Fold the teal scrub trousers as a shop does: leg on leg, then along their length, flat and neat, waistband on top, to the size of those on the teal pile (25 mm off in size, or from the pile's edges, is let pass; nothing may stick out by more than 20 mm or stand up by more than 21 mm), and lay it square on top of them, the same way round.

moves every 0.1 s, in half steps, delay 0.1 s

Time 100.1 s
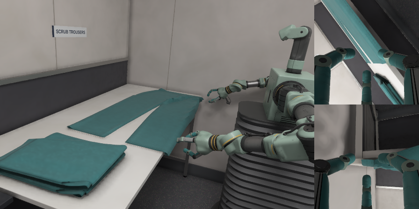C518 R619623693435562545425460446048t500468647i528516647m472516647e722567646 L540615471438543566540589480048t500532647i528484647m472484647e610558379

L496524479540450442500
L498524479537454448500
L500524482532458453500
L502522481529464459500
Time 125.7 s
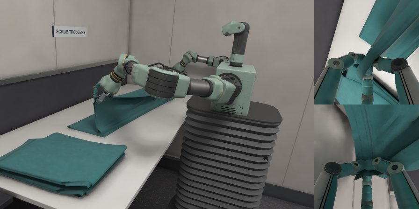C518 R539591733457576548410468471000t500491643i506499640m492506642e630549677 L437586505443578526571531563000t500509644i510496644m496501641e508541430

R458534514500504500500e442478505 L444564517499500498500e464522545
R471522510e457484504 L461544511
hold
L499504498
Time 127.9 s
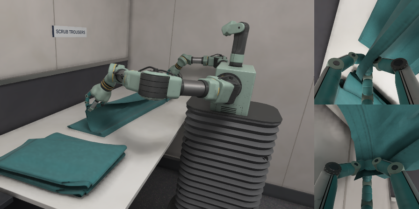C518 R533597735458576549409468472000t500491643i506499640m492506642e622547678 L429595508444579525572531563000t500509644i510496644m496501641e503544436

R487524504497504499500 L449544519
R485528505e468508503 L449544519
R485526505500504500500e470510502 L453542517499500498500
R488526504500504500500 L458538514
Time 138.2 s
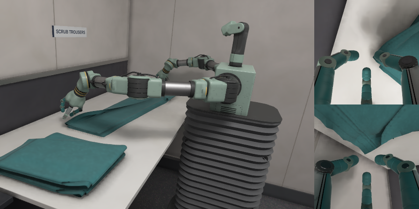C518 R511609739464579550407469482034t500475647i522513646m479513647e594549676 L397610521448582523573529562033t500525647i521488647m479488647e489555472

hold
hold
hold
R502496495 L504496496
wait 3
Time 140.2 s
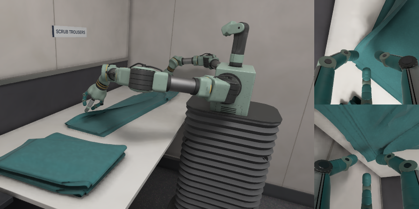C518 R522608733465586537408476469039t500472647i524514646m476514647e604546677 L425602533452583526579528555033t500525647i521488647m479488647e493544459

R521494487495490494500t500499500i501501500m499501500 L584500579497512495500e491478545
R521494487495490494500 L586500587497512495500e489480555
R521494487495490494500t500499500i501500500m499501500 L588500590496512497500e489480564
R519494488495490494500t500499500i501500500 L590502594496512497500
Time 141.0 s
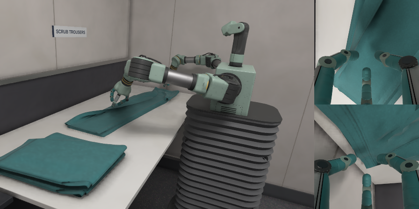C518 R528607729469591527411481459044t500470647i526515647m474515647e607545678 L454603565459587529587526542033t500525647i521488647m479488647e490538481

R517496489495490494500t500499500i501501500m499500499 L588502604498514496500
R517494489495490494500 L587502602498512496500
R518496491495490494500t500499500i501501500m499501500 L584502601498512496500
R515494490495490494500t500499500m499501500 L581504598498512496500
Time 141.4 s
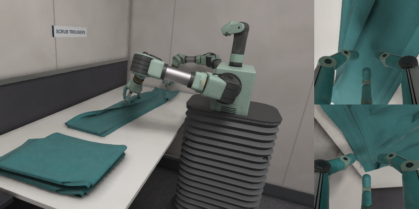C518 R531607728471593522413483454045t500469647i527516647m474515646e608545678 L470604583464588531590525535033t500525647i521488647m479488647e491536498

R516496492495490494500t500499500i501501500m498501500 L577504596498512496500
R513494491495490494500t500499500i501500500 L573504591498512496500
R513496491495488494500t500499500i501500500 L570504586498512496500
R513496491495488494500t500499500 L564504580498512496500
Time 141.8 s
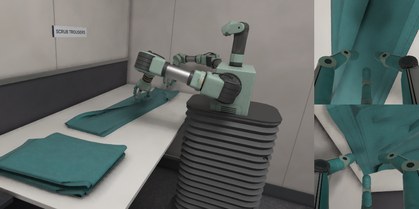C518 R533607727473595517415485449048t500468647i528516647m472516646e608544678 L483605600468589532593524527033t500525647i521488647m479488647e495537514

R514496493495490494500 L560506575498514496500
R514498493 L554506567498514496500
R513500494498498496500 L547506559498512496500
R513504494 L539506547498512496500
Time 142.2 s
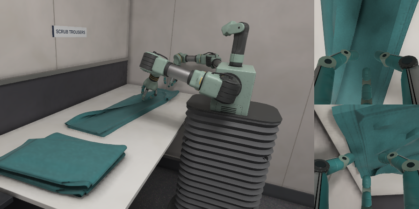C518 R535607726475596513418486445049t500467647i528516647m472516646e608544678 L493607614473590533596522520033t500525647i521488647m479488647e500539527

R512508492 L533506539498512496500
R512512492 L527510531
R512516492 L524514526
R511520495 L522522522
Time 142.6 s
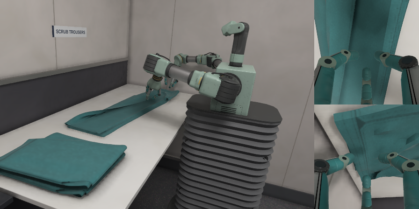C518 R537610725476596513417486445049t500467647i528516647m472516646e610545678 L499609621476591533597520514033t500525647i521488647m479488647e503541533

R511522495 L519528520
R510524493 L517534516
R510524493 L514536515
R510526493 L513540512
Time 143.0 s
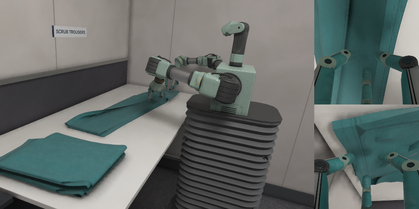C518 R539614725476596513417486445049t500467647i528516647m472516646e612547678 L502614625476591533597520514033t500525647i521488647m479488647e505546537

R509522496 L511538508
R506514495 L505526502
hold
hold
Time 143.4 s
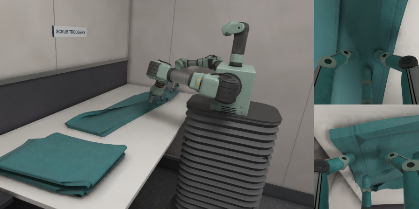C518 R540618724476596513417486445049t500467647i528516647m472516646e613549678 L503620627476591533597520514033t500524647i521488647m479487647e506549539

Lt500501500m499500500
L502500499
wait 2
Lm499501500
hold
R503496496
R505496497 Lm498501501
R509496496 Lt500502501
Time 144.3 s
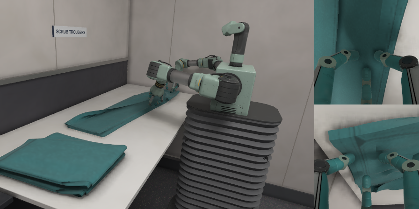C518 R540618724476596513417486445049t500467647i528516647m472516646e613549678 L503620627476591533597520514033t500524646i521488647m479487646e506550539

R513496494
R516498492
R516498492
R516498492
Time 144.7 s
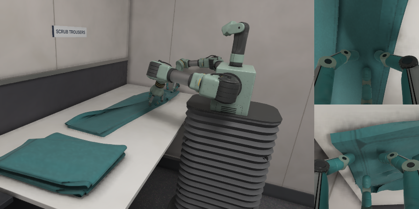C518 R542618724476596513417486445049t500467647i528516647m472516646e615549678 L503620627476591533597520514034t500525647i521488647m479488647e506549539

R516496492
R514496493
R513496494
R509496496
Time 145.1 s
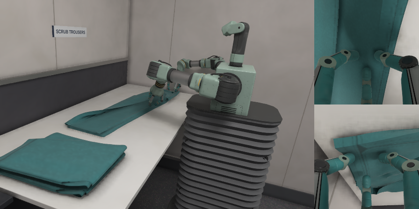C518 R544618723476596513417486445049t500467647i528516647m472516646e618549678 L503620627476591533597520514034t500525647i521488647m479488647e506549539

R506496495
hold
hold
hold
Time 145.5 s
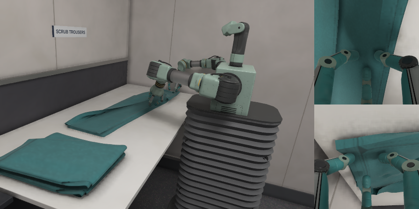C518 R545618723476596513417486445049t500467647i528516647m472516646e619549678 L503620627476591533597520514034t500525647i521488647m479488647e506549539

R501500497
R501504497
R503504496
R507500496
R511498495
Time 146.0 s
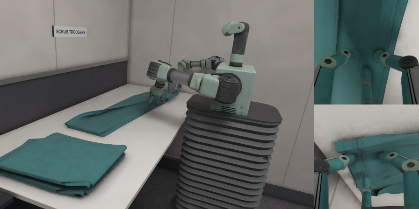C518 R545619722476596513417486445049t500467647i528516647m472516646e619550678 L503620627476591533597520514034t500525647i521488647m479488647e506549539

R513496494
R513496494
R513496494 Lm498500500
R513498494
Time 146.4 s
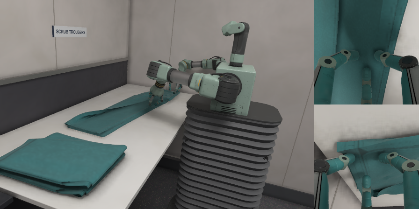C518 R547619722476596513417486445049t500467647i528516647m472516646e621550678 L503620627476591533597520514034t500525647i521488647m479488647e506549539

R513498494
R513496494t500499500
R510496493 Lm498500501
hold
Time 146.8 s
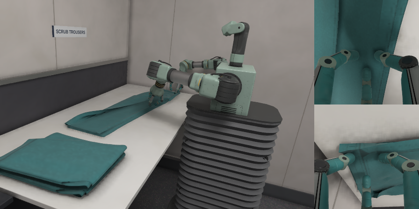C518 R549619721476596513417486445049t500467647i528516647m472516646e624551678 L503620627476591533597520514034t500525647i521488647m478487646e506550539

hold
hold
R505496497 Lt500503501
R509496496
R513498494
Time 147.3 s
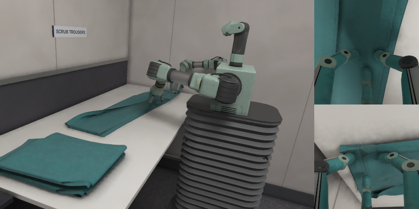C518 R550619721476596513417486445050t500467647i528516647m472516646e624551678 L503620627476591533597520514034t500525647i521488647m478487646e506550539

R514498493
R514498493 Lt500502500
R513496494
R513496494
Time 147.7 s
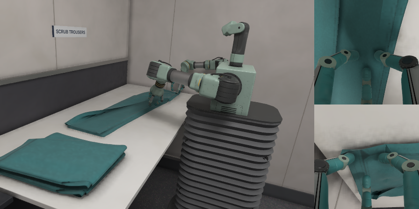C518 R552620720476596513417486445050t500467646i528516647m472516646e627552678 L503620627476591533597520514034t500525646i521488647m478487646e506550539

R511496495
R508496494 Lt500502501
hold
hold
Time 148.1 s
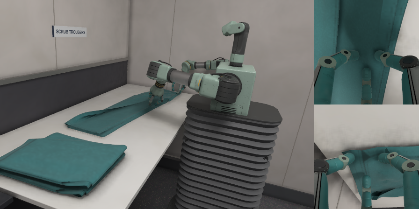C518 R553620720476596513417486445050t500467647i528516647m472516646e628552678 L503620627476591533597520514034t500525646i521488647m478487646e506550539

hold
R501484497
R500472496
R500460496 Lt500502501
R501462493t500498500i503501500m498501500 Lm498500501
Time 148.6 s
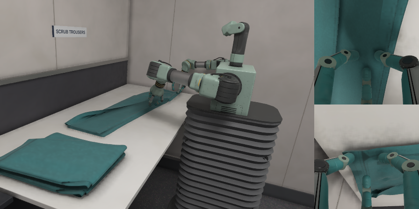C518 R553616719476596513417486445050t500467647i528516647m472516646e629552678 L503620627476591533597520514034t500525646i521488647m478487646e506550539

R500466491
R498474487t500496500i504502500m496502500
R491480482502498504500i503502500m497502500
R480486474503498505500t500496500i503502500m496502500
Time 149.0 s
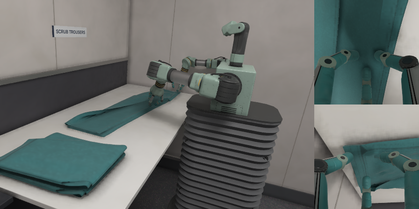C518 R552612718475596513418486445057t500463647i532518647m468518646e629551677 L503620627476591533597520514034t500525647i521488647m478487647e506550539

R462490461504496507500t500496500i503502500m496502500
R446492446504496507500t500496500i503502500m497502500e472486503
R428492433504496507500t500496500i504503500m496502500
R417490423504496507500t500497500i504502500m497502500
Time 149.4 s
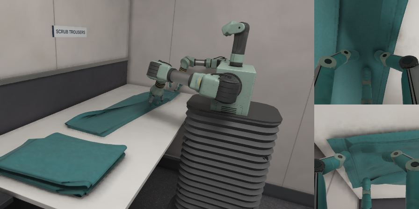C518 R544611710471595514419484443066t500458647i535520647m465520646e627549678 L503620627476591533597520514034t500525647i521488647m478487647e506549539

R406492415504496507500t500496500i504503500m496503500
R399492410502496508500t500496500i504502500
R395494407502496508500t500495500i504503500m496503500
R393492406502496508500e408476495
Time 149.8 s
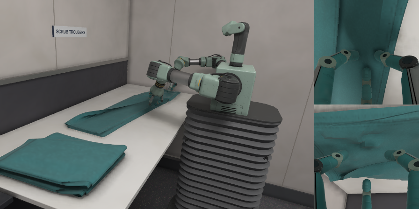C518 R524610694466593515422481441077t500453647i540523647m460523646e616546678 L503620627476591533597520514034t500525647i521488647m478487647e506549539

R396494409504496507500t500495500i504502500m495503500e406478491
R401494413504496507500m496502500e406478487
R412496423504496507500t500495500i505502500m495502500
R423496431502496508500i504502500
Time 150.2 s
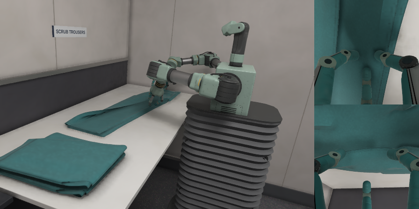C518 R508609681463591516423480439085t500449647i544525647m456526646e600542676 L503620627476591533597520514034t500525647i521488647m478488647e506549539

R441496445503496510500t500495500i505503500m495502500 Lm497500501
R456496457504496509500m497502500
R472502471
R481508480m499501500
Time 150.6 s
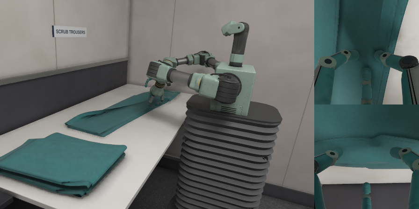C518 R499609673458589517426478437095t500444647i548528647m452527646e592542674 L503620627476591533597520514034t500525647i521488647m478488647e506549539

R487518488
R491524491
R494532492
R496534493
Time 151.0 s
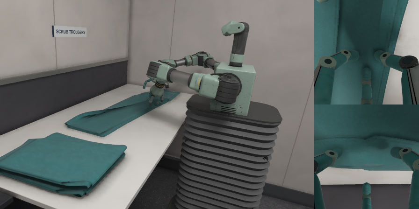C518 R497614672458589518426478437095t500444647i548528647m452528647e589544674 L503620627476591533597520514034t500525647i521488647m478488647e506549539

R494524496
R491510500
R487498504
R485498505
